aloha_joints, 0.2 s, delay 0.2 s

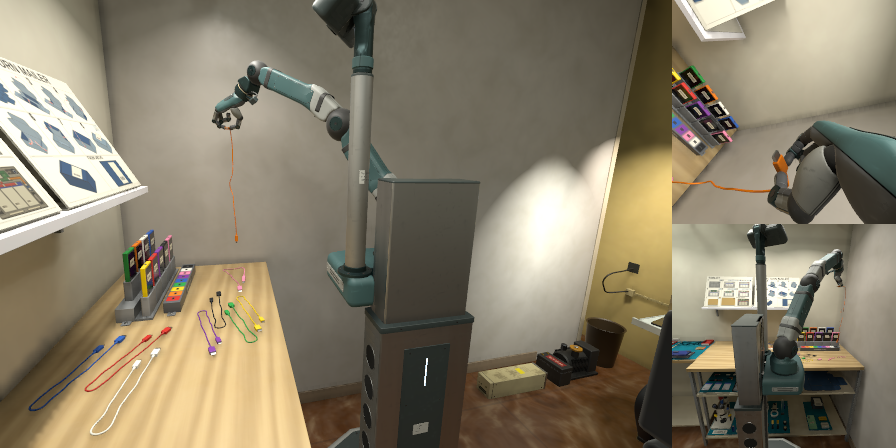R joints -50 28 39 65 -40, 487 494 582, 48 -4 -88, 15 99 4, 4, tips 18 34 106, 18 61 107, 6 45 63. Torso joints 650. Base. Camera -828 443 501, 94 -27 -20, -27 -96 3
[-0.873, 0.488, 0.684, 1.140, -0.701, 0.04, 0.018, 0.034, 0.106, 0.018, 0.061, 0.107, 0.006, 0.045, 0.063, 0.650, 0.000, 0.000, 0.000]

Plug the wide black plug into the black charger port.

[-0.849, 0.456, 0.852, 1.046, -0.705, 0.00, 0.018, 0.038, 0.105, 0.019, 0.057, 0.105, 0.006, 0.045, 0.063, 0.650, 0.000, 0.000, 0.000]
